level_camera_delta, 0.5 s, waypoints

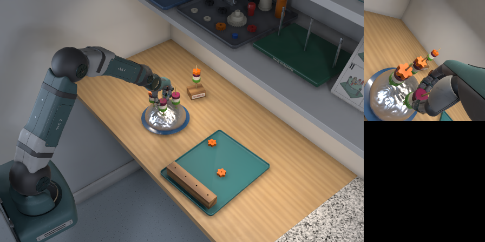R -85 1166 1321, 1 100 2, 59 -2 80, 26, tips 15 25 125, 21 66 126, 4 67 125. Camera 1316, 0 70 72, 100 1 0

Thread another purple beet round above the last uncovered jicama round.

R500503500500500500512t500494500i500507500m500506500
